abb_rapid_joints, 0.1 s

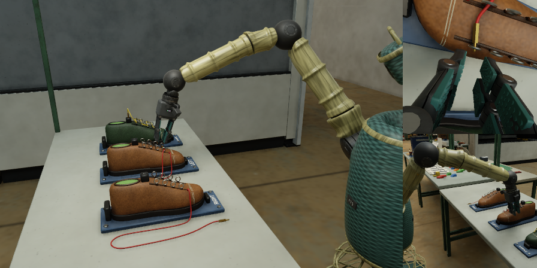R joints 151 22 11 88 -25 -51 -93, 851 -323 939, 27 8 -96, 94 21 28, 22. Torso joints 366. Camera 767 969 1426, -6 -94 -35, -100 7 -1
MoveAbsJ [150.6,21.8,11.2,88.2,-24.6,-50.6,-93.2], vmax, fine, tool0;
g_MoveTo 21.5;
Set_torso [366.3];

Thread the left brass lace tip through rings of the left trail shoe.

MoveAbsJ [150.1,21.7,11.2,88.8,-24.7,-49.6,-93.0], vmax, fine, tool0;
g_MoveTo 16.6;
